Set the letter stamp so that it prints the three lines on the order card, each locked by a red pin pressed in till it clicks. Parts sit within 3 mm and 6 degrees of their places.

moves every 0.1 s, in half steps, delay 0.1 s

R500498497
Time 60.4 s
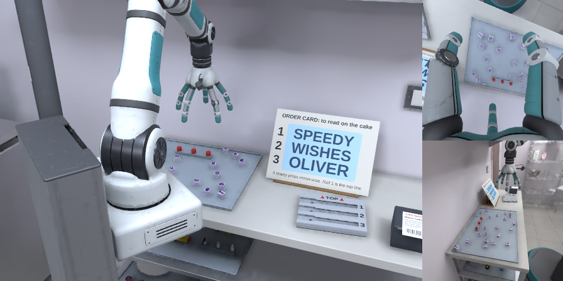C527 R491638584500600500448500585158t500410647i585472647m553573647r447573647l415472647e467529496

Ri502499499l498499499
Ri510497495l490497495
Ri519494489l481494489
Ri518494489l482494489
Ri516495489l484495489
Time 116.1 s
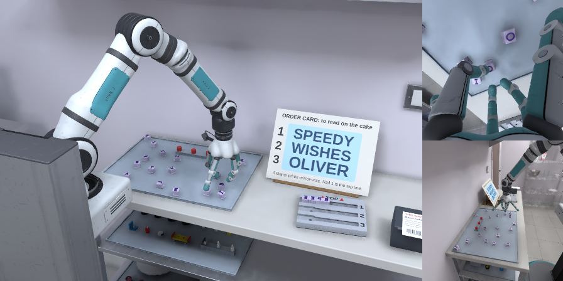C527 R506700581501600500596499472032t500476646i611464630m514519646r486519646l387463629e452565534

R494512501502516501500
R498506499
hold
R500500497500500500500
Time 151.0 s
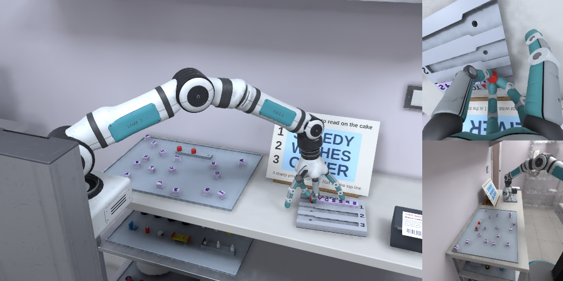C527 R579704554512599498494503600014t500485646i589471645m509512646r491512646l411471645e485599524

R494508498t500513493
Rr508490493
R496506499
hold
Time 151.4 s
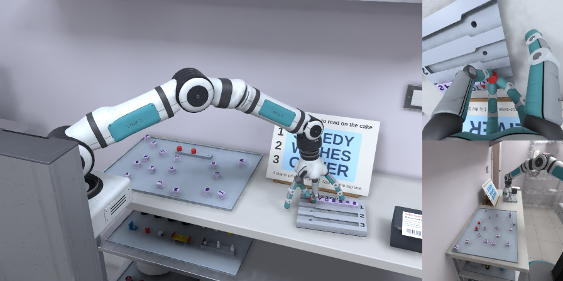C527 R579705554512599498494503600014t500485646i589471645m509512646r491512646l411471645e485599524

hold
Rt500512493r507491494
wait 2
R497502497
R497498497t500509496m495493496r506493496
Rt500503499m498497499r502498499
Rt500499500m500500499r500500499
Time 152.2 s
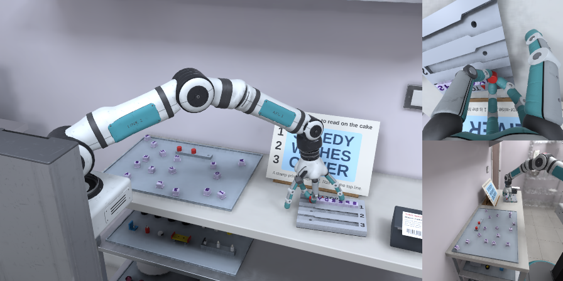C527 R579705554512599498494503600015t500485646i589471645m509512646r491512646l411471645e485599524

Rm500500499r500500499
Rm500501499r500500499
Rt500499499m501501500r499501500
Rt500497499m502503500r498503500
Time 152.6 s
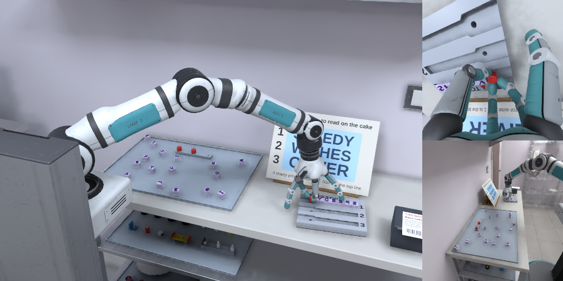C527 R579705554512599498494503600018t500483646i589471645m510514646r490513646l411471645e485599524

Rt500492500i508498496m505506500r495507500l492497496
Ri513496492l487496492
Rt500496501i515495490m503504501r497504501l487496492
R497496500i513496491l487496491
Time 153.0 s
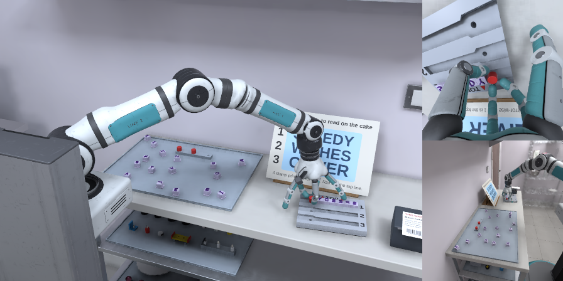C527 R579705554512599498494503600032t500475646i598468640m514519646r486519646l402468640e485599524

R497490500i509497494
R498482499502502501500i506498496l493497495
R498480499503514505500i505498496l495498496
R500482497504526511500l496498496
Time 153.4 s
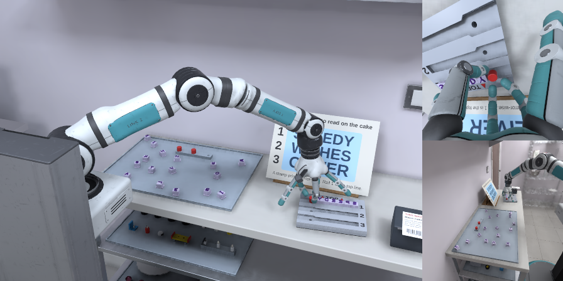C527 R579703554511599498496502600034t500475646i610464632m515520647r485520647l391464632e484599524

R501486498504530514500
R501486498504528514500i501500499
R498490499502518510500l499500499
R497494497502508504500
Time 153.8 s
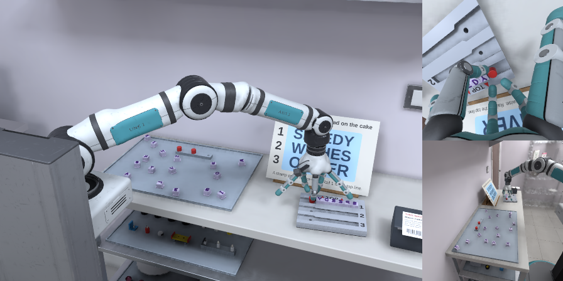C527 R579700554501600500517500599034t500475646i612463630m515520647r485520647l388463629e487604524

Ri502499498l499500500
R498496499
R498498499500500500500
Ri501500499
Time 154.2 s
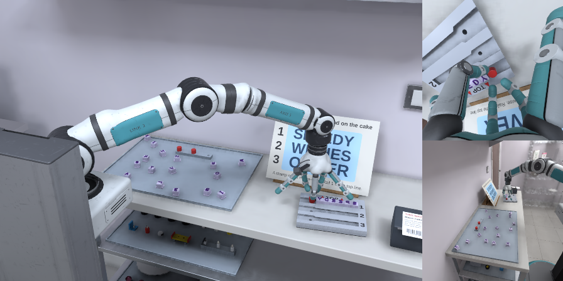C527 R579700554500600500519500598034t500475646i613463629m515520647r485520647l387463628e487605523

hold
hold
R496496499t500503500m498497500r502497500
R493498499t500507500m496494500r504494500
Rt500509500m494492500r506492500
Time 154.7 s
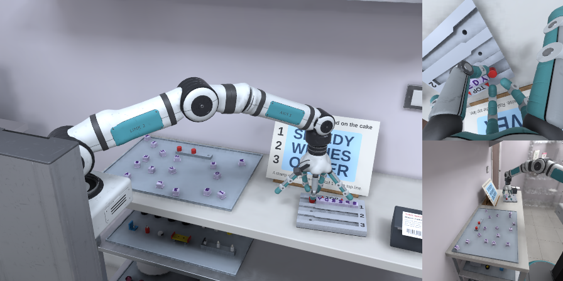C527 R579700554500600500519500598031t500477647i613463629m514519647r486519647l387463629e487606523

R496500499t500510500m496495500r505493500
R498502499t500505500m496495499
R498504499t500501500m499498499r501498499
R497504500t500505497i498501502m496495497r504495497l501501501
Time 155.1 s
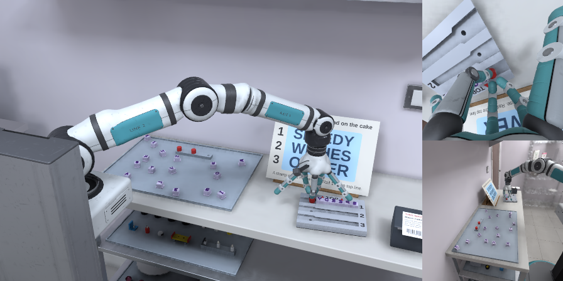C527 R579701554500600500519500598012t500486647i613463629m508512647r492511647l387463629e487606523

R496504499t500501500i499500500m499499500r501498500l500501500
R496504499t500502499m499499499r501498499
R497506497t500507496i497501503m496495496r505494496l503501503
R500506497t500514491i496501504m492489492r509489492l506501505
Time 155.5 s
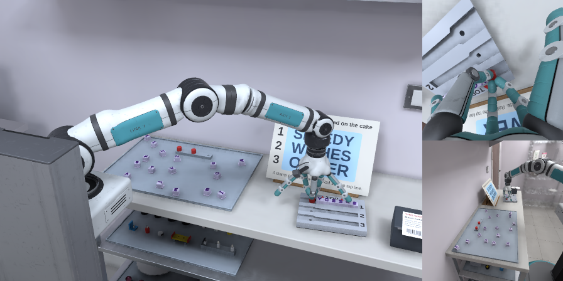C527 R579702554500600500519500598007t500489645i611464630m507510645r493509646l388464630e487606523

R500510497t500512493i494502505m493491494r507490493
R497514497t500506497i494502505m495495497r506493495l506502505
R495520496t500506496i494502505m494496496r506494495l506502505
R494526495t500507495i494502504m494495496l506502505
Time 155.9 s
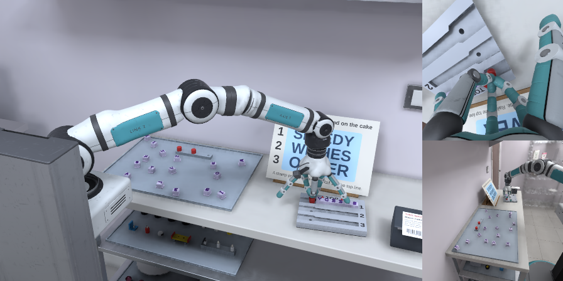C527 R579703555501600501519499598000t500495642i605466635m506505643r494505644l394466635e488607524

R492528494t500508495i494502504r507493494l506502504
R493524492i494502504l503501502
Ri493502504m494494496l502501501
Ri493502504l504501502
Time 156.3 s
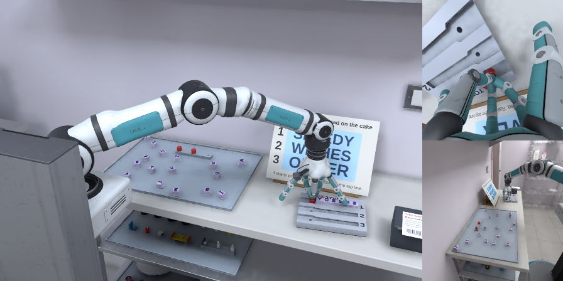C527 R580705555501600501519499598000t500496642i598468640m505505643r493506644l401468640e488608524

R491520492i495502503
Ri495502502l505501503
Rl505502503
R492518491i497501501
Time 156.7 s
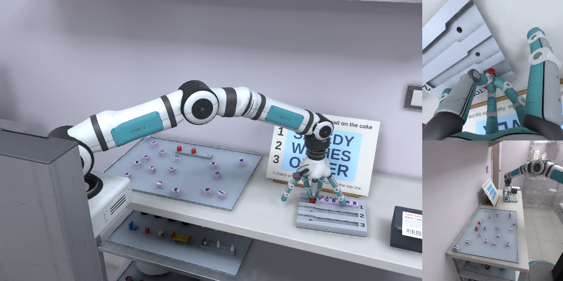C527 R580705555501600501519499598000t500496642i591470644m505505643r493506644l405469643e488608524

R493508492l502501501
R495496493t500506496m495495497r507493495
R495488493t500500499i506498497m498499499r504497497l495498497
R495480493t500489502i516495491m504507501r498506500l488496492
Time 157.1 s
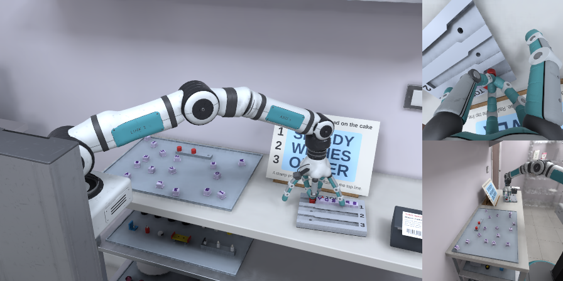C527 R580704555500600501519499598000t500496642i589471645m506506644r493507645l408470644e488608524

R497476495t500482505i519494489m508513503r493511502l487496492
R498480499t500483504i515495489r493512502l487496491
R497490500i509497492l489496491
R497494500i504499496l494498494
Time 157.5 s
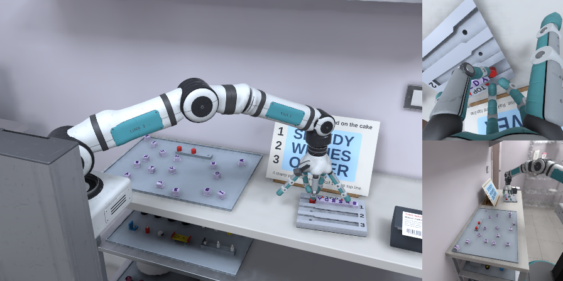C527 R580701554500600500519500598027t500478646i608465634m513517646r487517646l393465634e487606523

Rl496499496
hold
hold
R496494499
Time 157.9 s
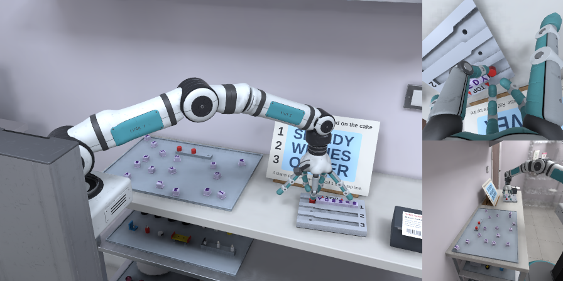C527 R580700554500600500519500598032t500476646i608465634m514519647r486519646l388464630e487606523

R496492499
R494490501500502500500
R487492503500506500500
R469494513500516500500
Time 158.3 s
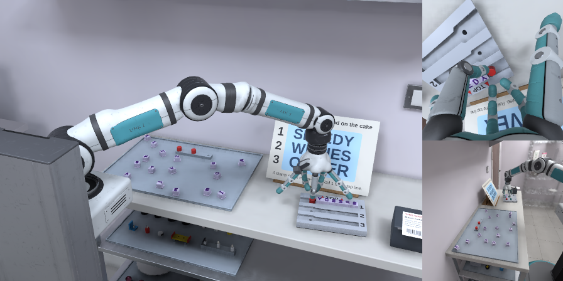C527 R578699554500600500521500598032t500476646i608465634m514519647r486519646l388464629e487604523

R444496524500526500500
R421496534500536500500
R407496538500542500500
R402498544500544500500
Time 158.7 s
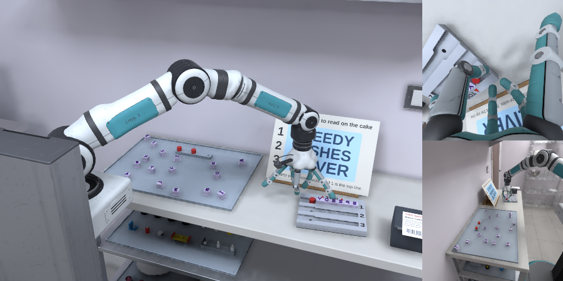C527 R566699560500600500541500591032t500476646i608465634m514519647r486519646l388464629e482594526

R404498551500544500500
R410498566500542500500
R415498580502542501500
R419498591500544503500
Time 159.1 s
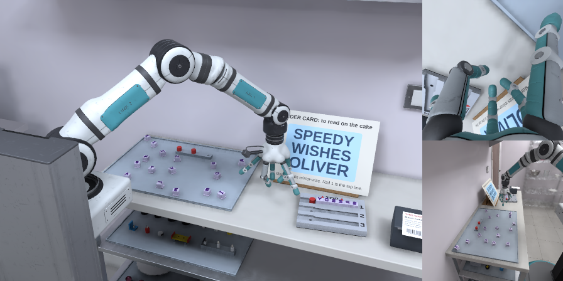C527 R546699573501600500568499574032t500476646i608465634m514519647r486519646l388464629e472581531

R423496595499544502500
R433496602500544500500
R443498608503544500500
R458498610502544501500
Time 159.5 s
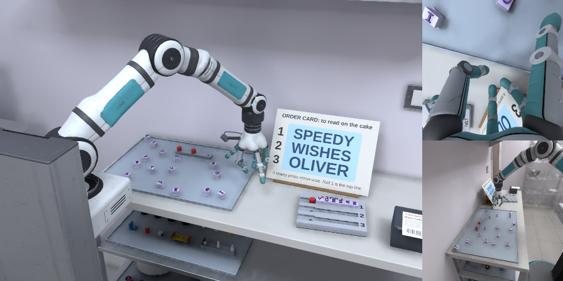C527 R531699595500600500588500547032t500476646i608465634m514519647r486519646l388464629e464580540

R470500607502542501500
R484502595500542500500
R493504579500540500500
R498510553503530500500
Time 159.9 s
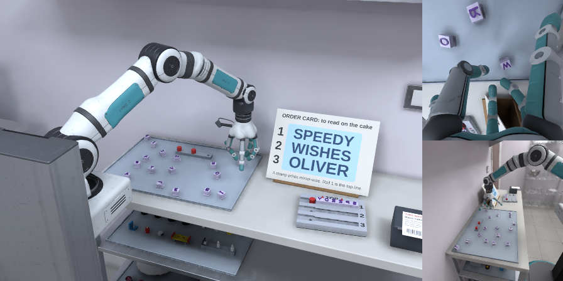C527 R526699619500600499599500514032t500476646i608465634m514519647r486519646l388464629e462591554

R499514530503520500500
R498512512501510498500
R500506503501504498500
hold
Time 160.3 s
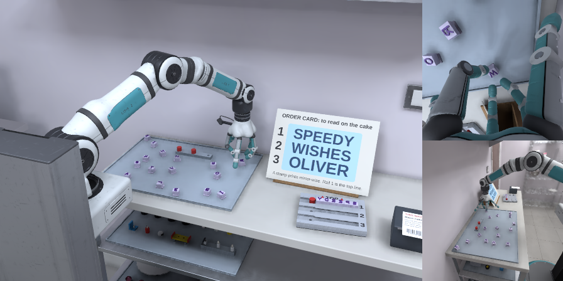C527 R526702623500600500600500504032t500476646i608465634m514519647r486519646l388464629e462595556

R500500497
hold
hold
R498498499
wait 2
R498504499
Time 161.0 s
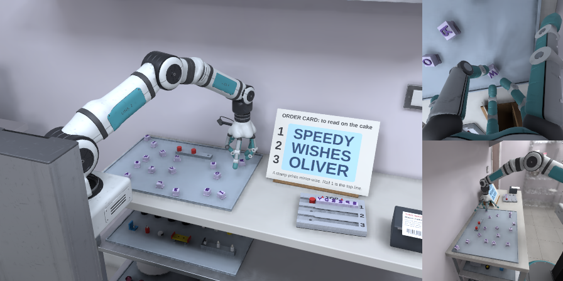C527 R526703623500600500600500504032t500476646i608465634m514519647r486519646l388464629e462596556

R500510500500502500500
R499520502
R498526499500502500500t500501500i505498495m499499500r501499500
R498524499m499498499
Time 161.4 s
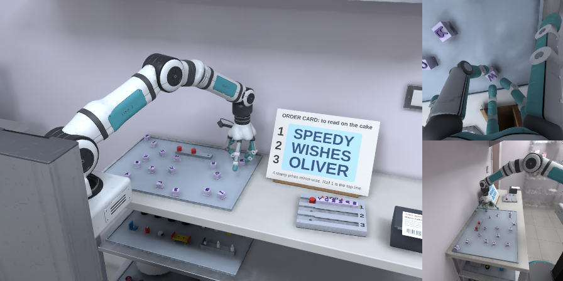C527 R526706624500600500600500503032t500476646i608465634m514519647r486519646l388464629e463598557

R500516497t500505498i503499497m497496498r503496498l503501503
Rt500502500i504499496m498498500r501499500l500499500
Rt500504501m498497501r502497501
Rm498498501l499499499
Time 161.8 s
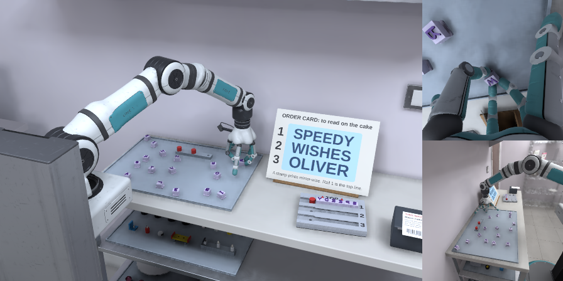C527 R526709623500600500600500502025t500479646i608465633m512516646r488517646l388464630e463600557

R498498499t500504500m497496500r502497500
Rt500502499m499499499r501499499
Rt500506496i503499497m497495497r503495497l501501501
Rt500511494i500499500m494492495r506492495l504502504
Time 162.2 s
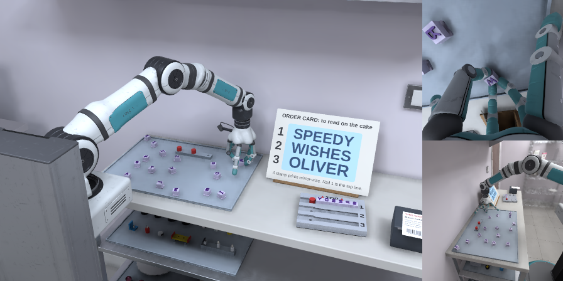C527 R526709624500600500600500502021t500481647i608465633m510515647r489515646l387463629e463600557

R498496499t500513492i497501503m493490493r507490494l506502505
R500488497t500513493i495502504m494490494l506502505
R499476492500498500500i495502504l506502505
R501456467500492500500t500512494i495501503l506502505
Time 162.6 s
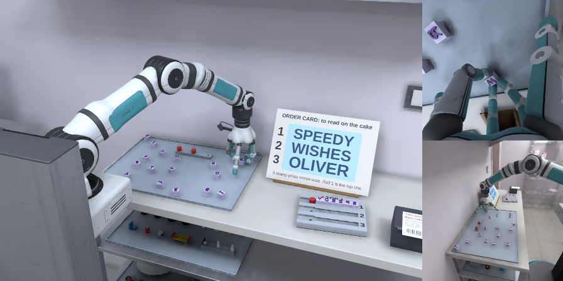C527 R526708623500600500600500503018t500483645i604466637m509514646r490515646l394465635e463599557

R505442437500484500500i495501503r506490494l506502505
R518450399500472500500i496501503l506502504
R530472370500464500500i494502504l503501502
R543490365499458502500i496502503
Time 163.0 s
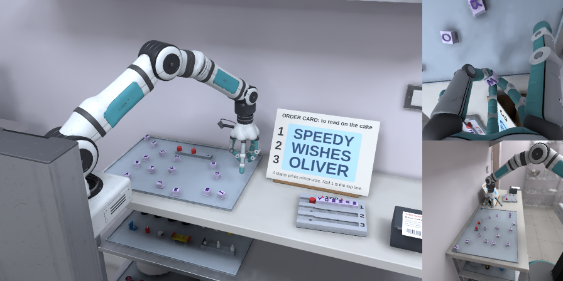C527 R528698607501600500598499518018t500483646i599467640m509514646r490515646l401468640e462586549

R551496374499456502500i500501500l502501501
R554500382499456502500i500500499
R555498385500456500500
R558498390498456499500i498500501l503501502
